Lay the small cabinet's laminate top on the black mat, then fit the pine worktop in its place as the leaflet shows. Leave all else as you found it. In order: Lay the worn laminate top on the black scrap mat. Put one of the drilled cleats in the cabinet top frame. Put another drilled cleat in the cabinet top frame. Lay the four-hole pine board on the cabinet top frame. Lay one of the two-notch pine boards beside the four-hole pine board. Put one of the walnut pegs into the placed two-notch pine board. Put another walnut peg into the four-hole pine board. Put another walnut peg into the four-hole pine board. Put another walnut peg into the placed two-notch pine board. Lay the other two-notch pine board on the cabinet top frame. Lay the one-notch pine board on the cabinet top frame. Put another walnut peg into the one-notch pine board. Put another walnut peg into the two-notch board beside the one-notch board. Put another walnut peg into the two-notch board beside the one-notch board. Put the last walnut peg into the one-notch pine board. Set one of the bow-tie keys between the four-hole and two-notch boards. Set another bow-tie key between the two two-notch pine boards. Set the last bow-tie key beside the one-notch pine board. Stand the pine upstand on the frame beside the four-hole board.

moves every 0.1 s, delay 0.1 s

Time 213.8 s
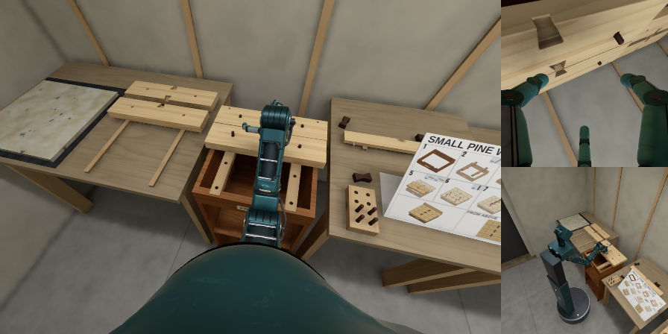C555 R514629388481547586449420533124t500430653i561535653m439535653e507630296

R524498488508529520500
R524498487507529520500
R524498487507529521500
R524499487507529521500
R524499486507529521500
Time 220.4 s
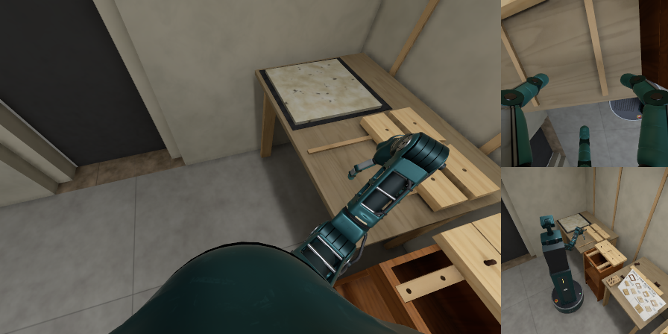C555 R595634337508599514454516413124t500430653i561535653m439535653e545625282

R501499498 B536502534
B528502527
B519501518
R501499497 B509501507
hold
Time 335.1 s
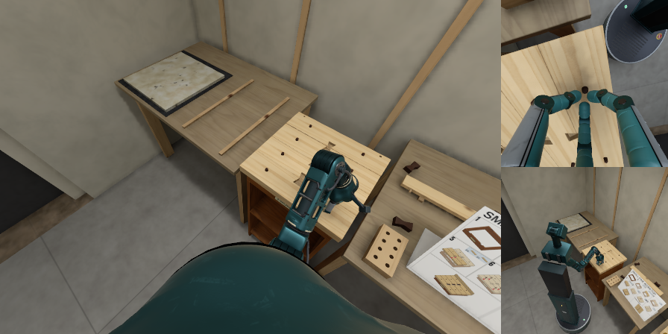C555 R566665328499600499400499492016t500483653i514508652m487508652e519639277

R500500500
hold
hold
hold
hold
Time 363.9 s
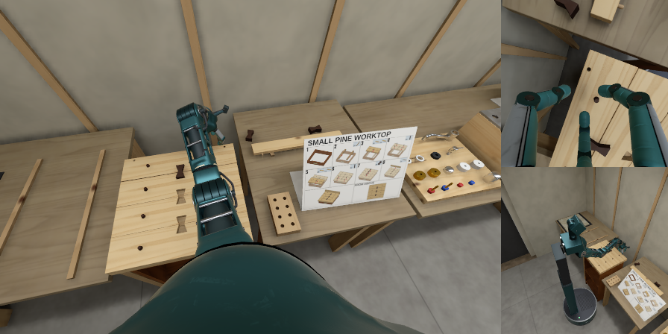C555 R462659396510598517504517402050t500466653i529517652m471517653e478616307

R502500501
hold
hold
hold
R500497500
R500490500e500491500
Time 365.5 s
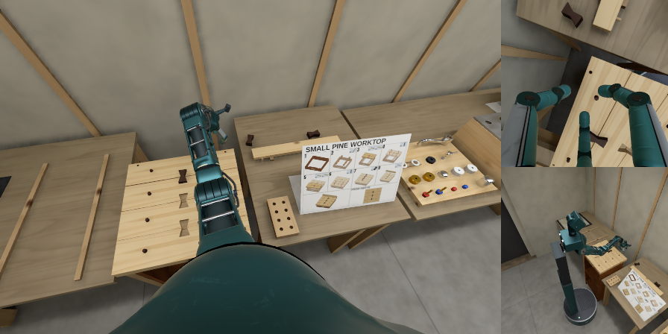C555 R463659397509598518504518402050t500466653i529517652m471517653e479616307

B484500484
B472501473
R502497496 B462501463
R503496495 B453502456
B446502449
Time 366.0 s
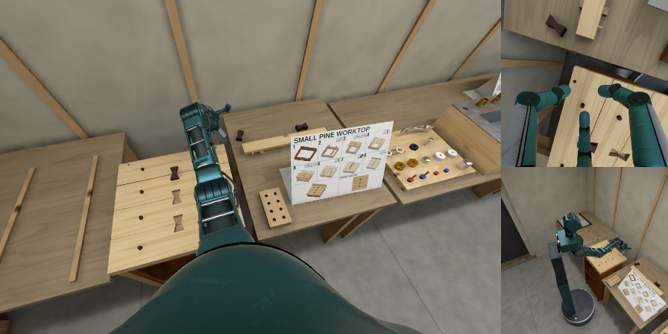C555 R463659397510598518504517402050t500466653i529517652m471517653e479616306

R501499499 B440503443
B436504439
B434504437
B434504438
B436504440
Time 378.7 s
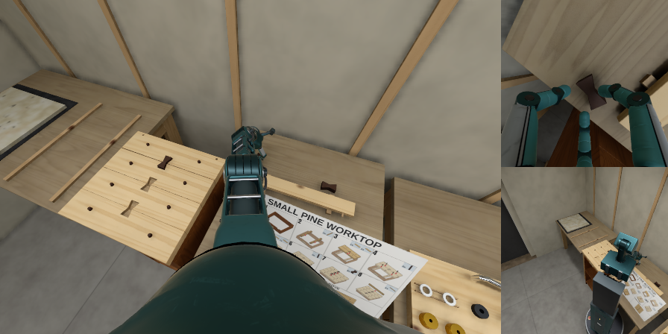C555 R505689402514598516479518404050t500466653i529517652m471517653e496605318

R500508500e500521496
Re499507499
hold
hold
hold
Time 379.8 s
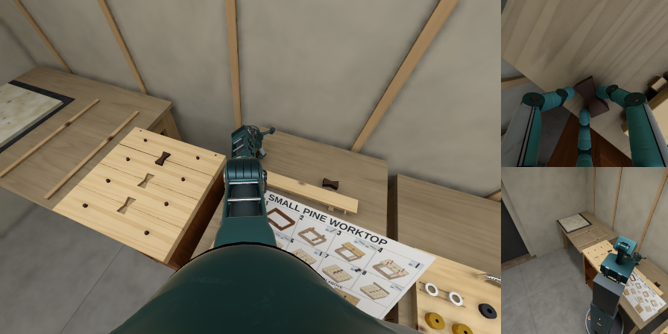C555 R505688403514598516479518404038t500474653i525514652m477513653e496607317

Rt500506500i496498500m505497500
Rt500506500i499500500m505497500
Rt500506500m505497500
Rt500506500m506497500
R500500500t500506499m506497499
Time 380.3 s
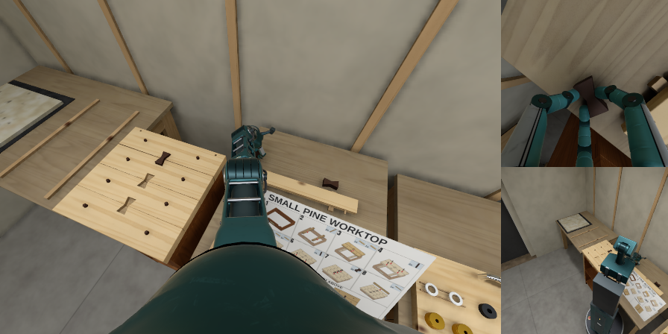C555 R505688403514598516479518404026t500483653i524514653m483510653e496607317

Rt500506499m506497499
Rt500506499m506497499
Rt500505500m505497500
Rt500505500m505497500
Rt500505500m505497500
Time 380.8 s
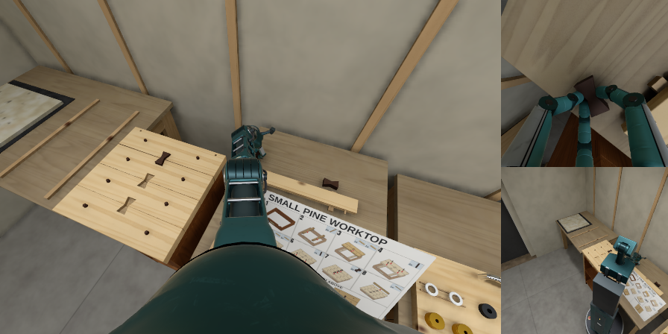C555 R505688403514598516479518404016t500490653i525514653m491505653e496607317

Rt500502499m502499499
Rt500504497i493496497m506497496
Rt500507495i488493495m509495493
Rt500509495i487492495m511494493
Rt500508496
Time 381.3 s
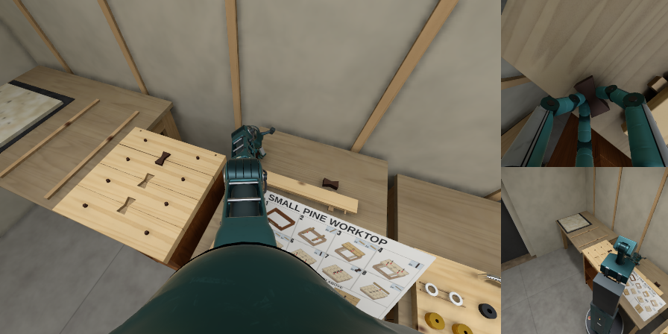C555 R505688403514598516479518404011t500493652i524514652m494504652e496607317

hold
hold
R499494502e500503499
R499486505e500503500
R499477510e500495504
R499470514e499486509
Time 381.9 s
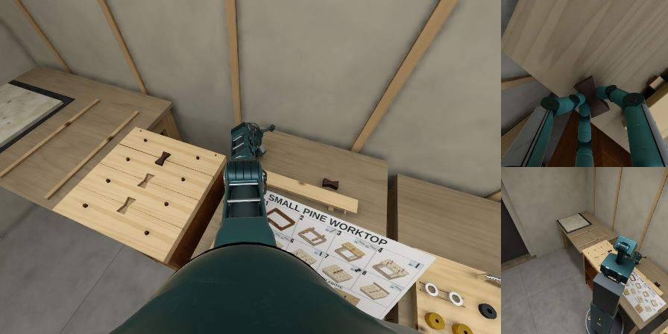C555 R505685404514598515479518404011t500493652i524514653m494503652e496608316

R497464515e498485510
R492463512e496490507
R478466504499500501500e489502499
R463470496499499502500
R455476488499498502500
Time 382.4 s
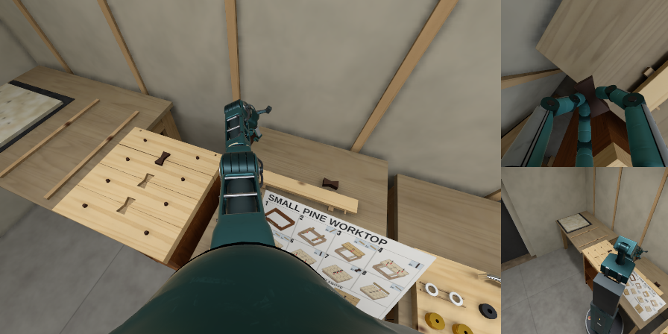C555 R498666409513598515479517404011t500493652i524514653m494503652e493603319

R453481483499498502500
R453486480499498502500
R453488479499498503500
R453489478500497503500
R453490477500497503500
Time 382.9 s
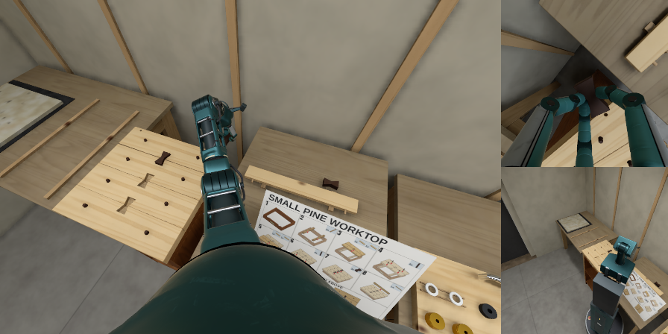C555 R472656400508599515483516403011t500493652i524514653m494503652e482612312

R453491476500497504500
R453492476501497504500
R454493475501496504500
R454493475501496504500
R454492475501496504500
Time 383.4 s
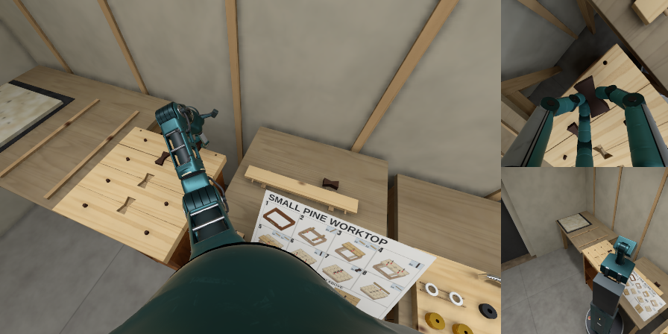C555 R446652386500598517488517402011t500493652i524514653m494503652e472618303

R454492475501496504500
R457493475501497504500
R462494478501497503500
R472496484501498502500
R482497490501498502500
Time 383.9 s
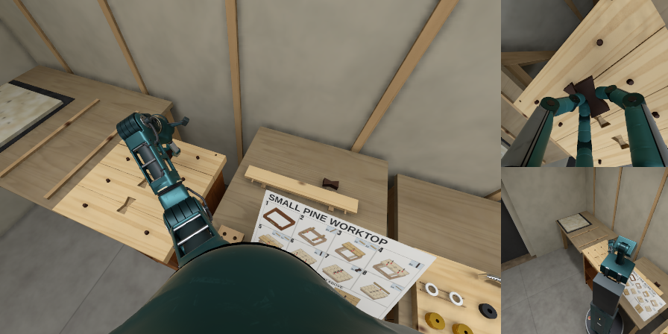C555 R423648373493598520493519402011t500493652i524514653m494503652e463620296

R491498495
R495499497
hold
hold
hold
R492503494500498500500
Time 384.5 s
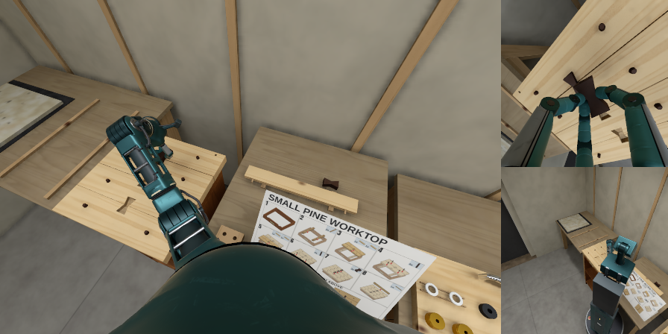C555 R419648371491598520494520402011t500493652i524514653m494503652e460620294

R482507486500496500500
R472512479500494499500
R465515474500493498500
R466516474500493498500
R471515478500493499500
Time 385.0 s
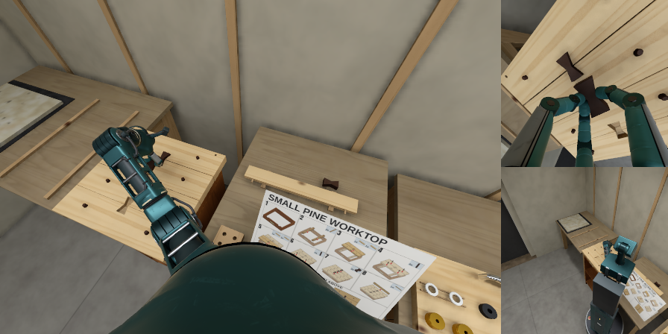C555 R408652363491598519502520402011t500493652i524514653m494503652e456621289

R481513485500495500500
R490510492500497500500
R496507497500498500500
R498504499
R500502499500499500500
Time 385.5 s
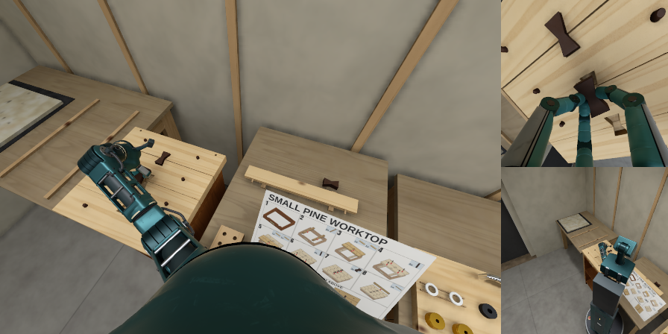C555 R398659355491598519511520403011t500493652i524514653m494503652e453622285

R500500500
hold
hold
hold
hold
R500507500
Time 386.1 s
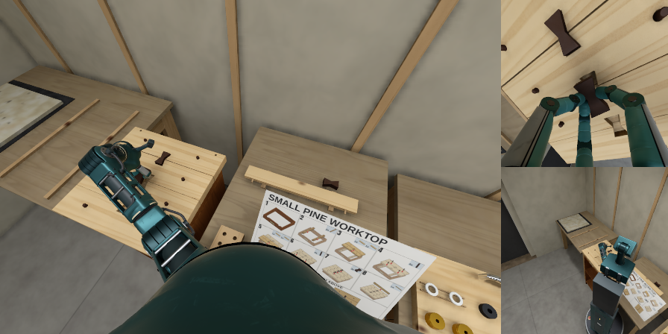C555 R398659355491598519512520403011t500493652i524514653m494503652e453622285

R500514500
R501513500500500499500
R501507501501500499500
R500503502502500499500
R500502501503500499500
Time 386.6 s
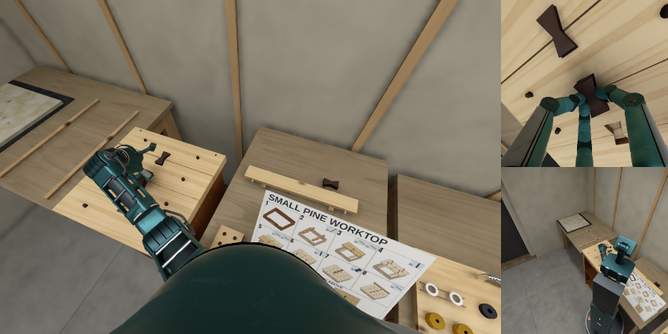C555 R398664356492598519512520403011t500493652i524514653m494503652e454623284

R501501500503500499500
R501501500503500499500
R500501500503500499500
R500501500503500499500
R502500499
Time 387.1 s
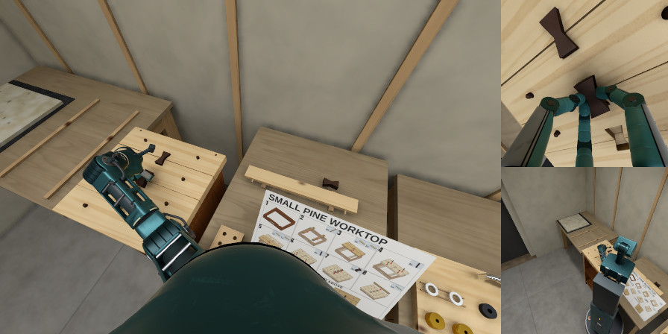C555 R398665356493597524512525404011t500493652i524514653m494503652e454624283

R503500498501500499500
hold
R501501499500500498500
R501501500499500497500
R500501500498500496500
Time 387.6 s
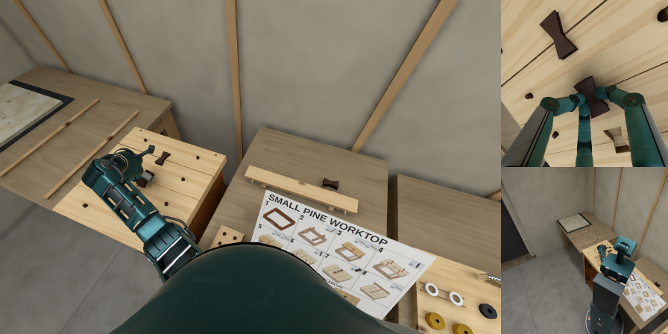C555 R399665355495596526513527404011t500493652i524514653m494503651e454625281

R500501500498500496500
R500502500499500496500
R500502500499500496500
R500501500498500496500
R501501500498500496500
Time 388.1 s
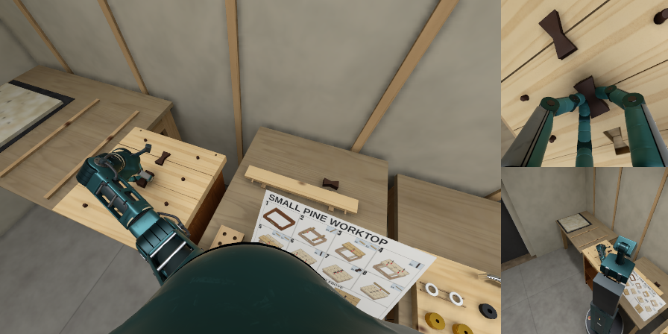C555 R399665355502597524515523404011t500493652i524514653m494503651e451621283

R501501501499500497500
R500501501499500497500
R500501500498500496500
R500501500498500496500
R500502500499500497500
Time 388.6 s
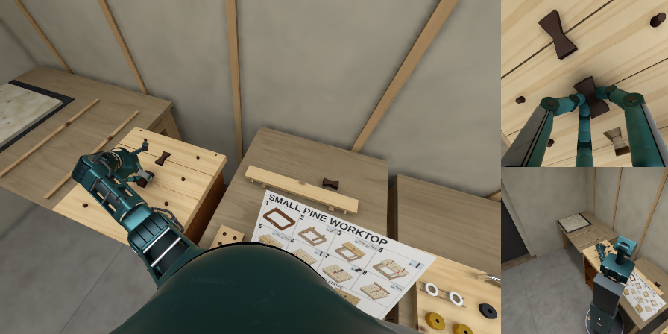C555 R398666356508597521516520403011t500493652i524514653m494503651e448617285

R500502500499500498500
R500503500
R500502500
hold
hold
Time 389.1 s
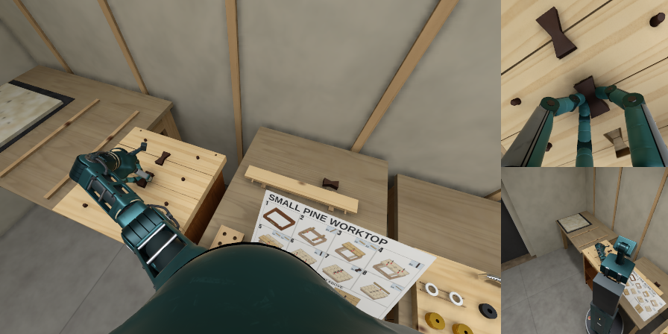C555 R398667356512597520517518403011t500493652i524514653m494503651e446615286

Rt500504497i489494495m506496495
Rt500492500i496497498m495503499
Rt500479501i503502499m482511501
Rt500482501i505503500m478513502
Rt500479500i505503500m479512501
Rt500490500m483510501
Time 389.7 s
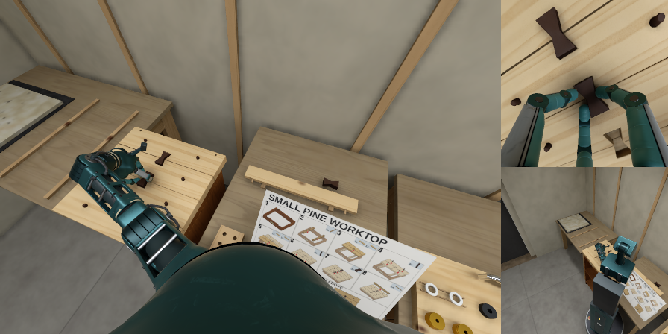C555 R398667356512597520517518403033t500476652i526515652m482510651e446615286

Rt500495500m486508501
Rm489507502
hold
Rm492505503
hold
Rm492505503
Rm492504504
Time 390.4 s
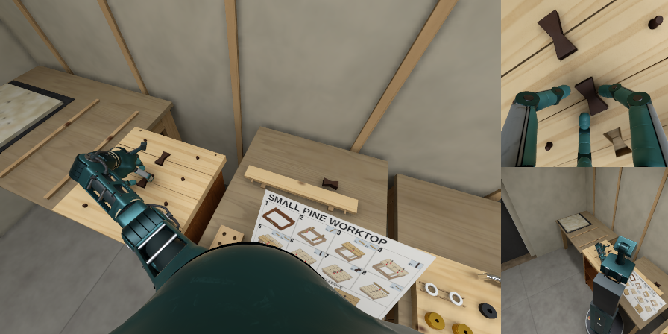C555 R398666356511597520517518403051t500466652i529517652m470517651e446615286

R499498499
R499489499
R499484499m495503502
R499483500m504498499
R500487500m507496498
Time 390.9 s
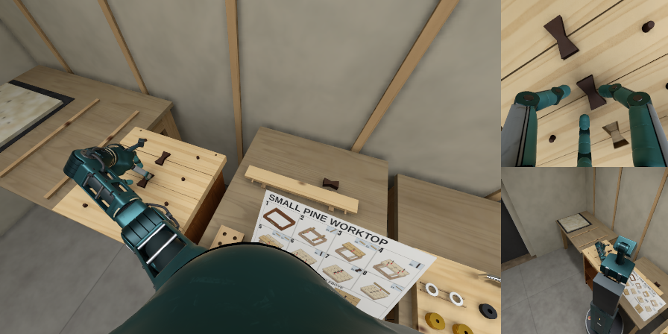C555 R398661355511597520517518403057t500466652i529517652m463521655e446615286

R500492500
R500496500m504498499
hold
hold
hold
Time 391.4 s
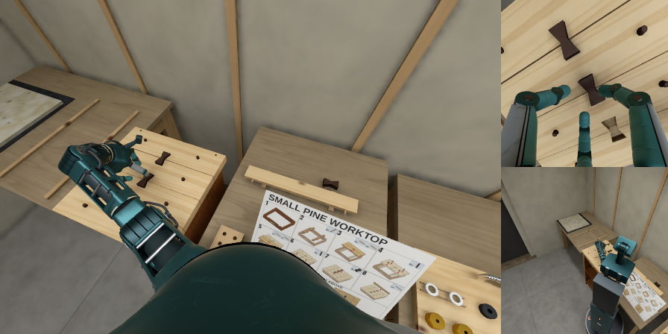C555 R398658355512597520517518403051t500466652i529517652m471517653e445614286

R501499500
R501495500e500495500
R500487500e500486500
R500480500e500480500
R500478500e500478500
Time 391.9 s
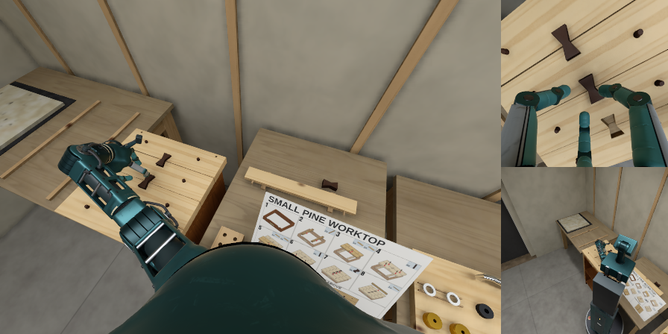C555 R398658356511597520517518403051t500466652i529517652m471517653e445615286

R500480500e500479500
R500486500e500485500
hold
hold
hold
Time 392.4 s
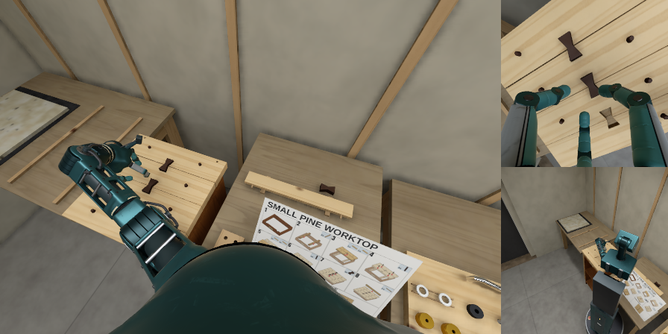C555 R398658356511597520517518403051t500466652i529517652m471517653e445614286

hold
hold
B494500494
B482500481
R501499499 B466501464
R502497496 B454502451
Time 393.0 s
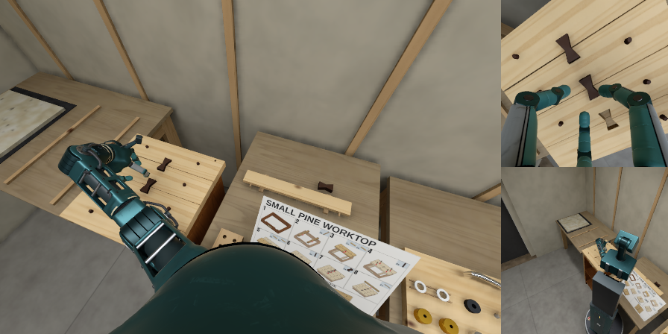C555 R398659355512597519517517403051t500466652i529517652m471517653e446614285

R503495495501501500500 B447503444
R502497496 B447503444
B452502450
B463501462
R497503504 B477501476
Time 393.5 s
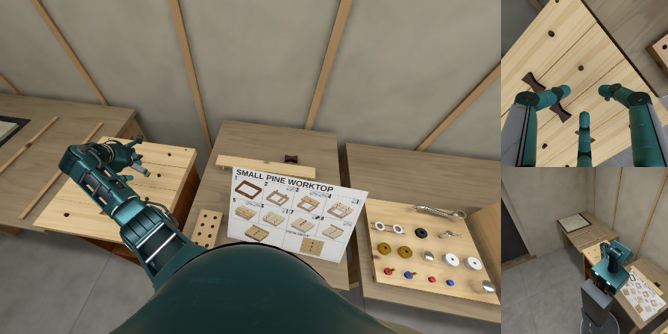C555 R398657356512597520516518403051t500466652i529517652m471517653e445614288

hold
R499502503
hold
hold
hold
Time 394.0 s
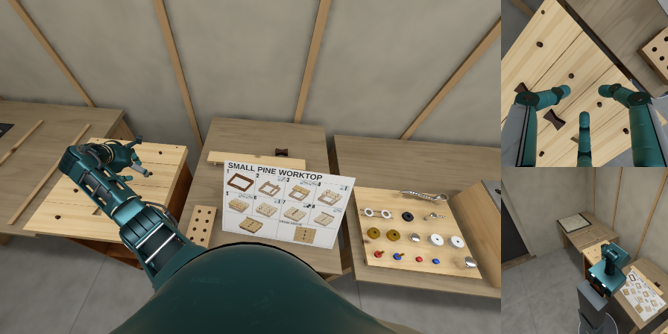C555 R398658355512597520516518403051t500466652i529517652m471517653e445614286

hold
R500499499
hold
hold
hold
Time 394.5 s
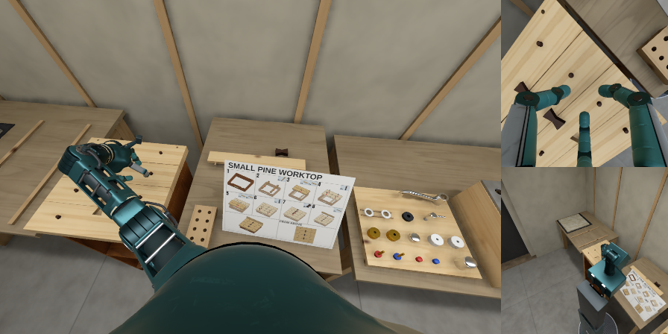C555 R398658356512597520516518403051t500466652i529517652m471517653e445614287

B502500499
B512500495
B527500488
B541499480
B551499475
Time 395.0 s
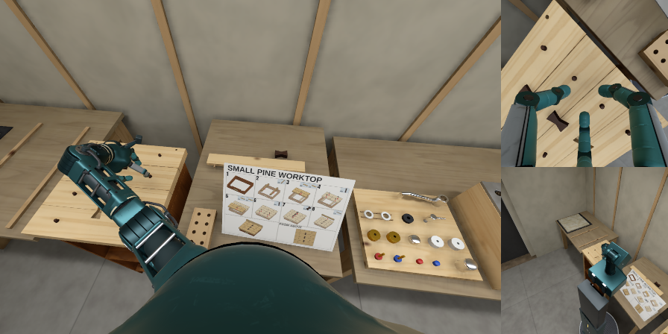C554 R398657357512597521516519403051t500466652i529517652m471517653e445614289

R501503507 B556498474
B555498475
B549499479
B539499485
R500498495 B525499489
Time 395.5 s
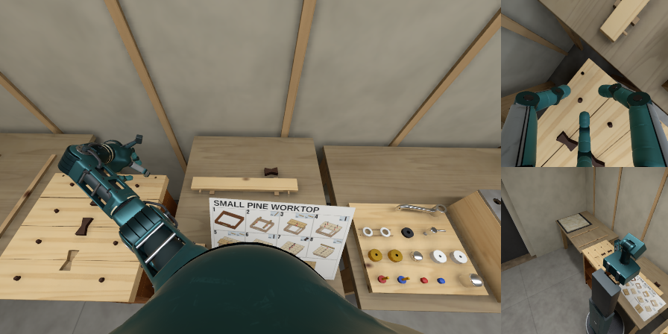C555 R398658355512597519516517403051t500466652i529517652m471517653e445613285

hold
hold
hold
hold
hold
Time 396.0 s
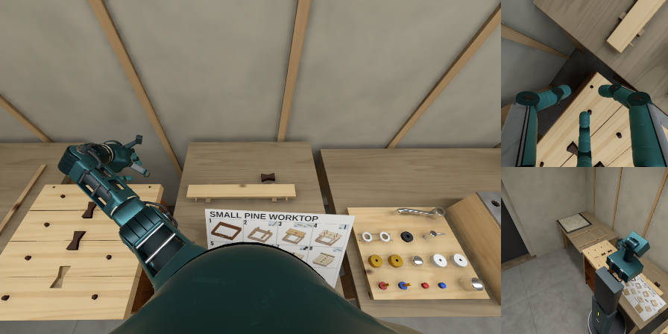C555 R398658356512597520516518403051t500466652i529517652m471517653e445614287

hold
hold
hold
hold
hold
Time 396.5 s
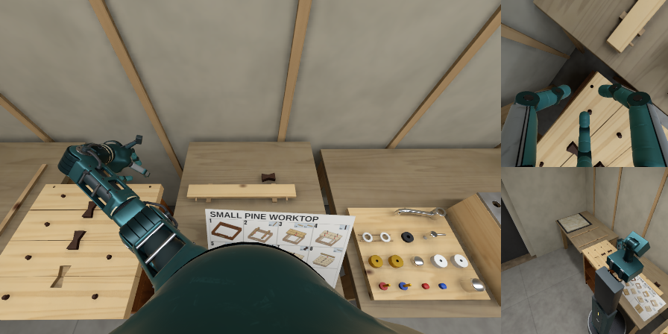C555 R398658355512597520516518403051t500466652i529517652m471517653e445614286

R513502505498504499500 B500500500
R527505510496508498500
R540507514495511498500
R548507516494514498500
R552507517494515498500
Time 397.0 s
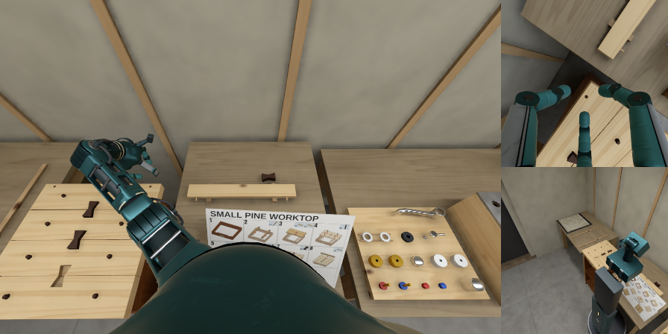C555 R408660359516598514506513401051t500466652i529517652m471517653e449615289

R553508516493515497500
R552508516493515497500
R552507516494515498500
R553507515495514498500
R554508514495514498500
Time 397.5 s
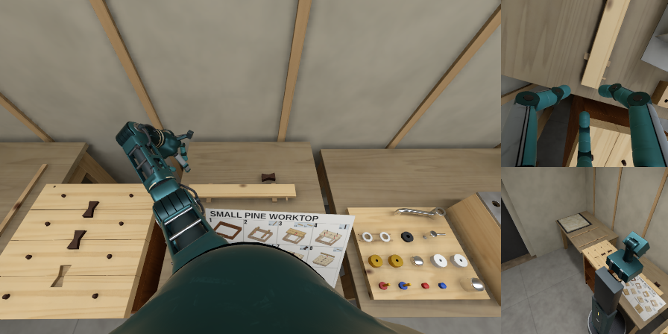C555 R437664367521598496478501402051t500466652i529517652m471517653e460615299

R554507513496514499500
R553507512496514499500
R553508512497513499500
R553507512498513500500
R554508510498513500500
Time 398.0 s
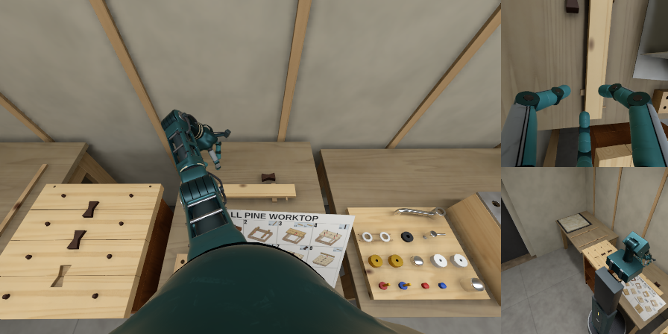C555 R466668374520597483453494412051t500466652i529517652m471517653e472613308

R554509509499513500500
R555509508500513501500
R554510507500513502500
R554513506501513502500
R552515506503513502500
